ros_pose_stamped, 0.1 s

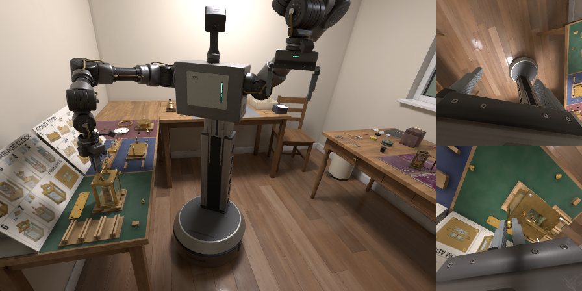R 560 -317 152, -1 1 -100, 20 98 1, 13. L 425 375 513, 0 0 -100, 0 -100 0, 110. Base. Camera 1091 357 647, -85 -25 -46, -31 95 5
right_pose: {position: {x: 0.5603, y: -0.3173, z: 0.1516}, orientation: {x: -0.103, y: -0.995, z: -0.007, w: 0.006}}
right_gripper: {position: 0.0129}
left_pose: {position: {x: 0.4252, y: 0.3751, z: 0.5133}, orientation: {x: 1.000, y: 0.000, z: 0.000, w: 0.000}}
left_gripper: {position: 0.1100}
base: {forward: 0.0000, left: 0.0000, turn_left: 0.000}

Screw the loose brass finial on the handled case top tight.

right_pose: {position: {x: 0.5605, y: -0.3173, z: 0.1516}, orientation: {x: -0.181, y: -0.984, z: -0.007, w: 0.005}}
right_gripper: {position: 0.0279}
left_pose: {position: {x: 0.4251, y: 0.3747, z: 0.5135}, orientation: {x: 1.000, y: 0.000, z: 0.000, w: 0.000}}
